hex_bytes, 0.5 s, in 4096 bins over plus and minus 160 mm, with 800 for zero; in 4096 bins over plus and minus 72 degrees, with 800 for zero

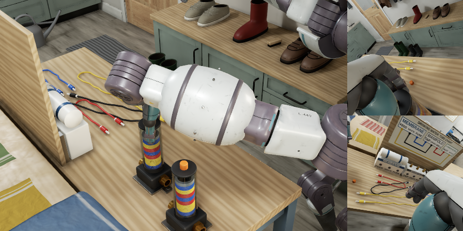R 75 515 1364, 0 100 0, -96 0 -29, 119, tips 21 -14 152, 30 130 154, 6 130 155. L -89 680 887, -1 100 1, -2 1 -100, 50, tips 21 -22 153, 30 -92 155, 6 -93 155. Camera 859, -3 59 81, 100 5 0

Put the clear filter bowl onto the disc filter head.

8038038008008008000008008008008008008008008008008108168127FD800C67B44800800800800800800800800800
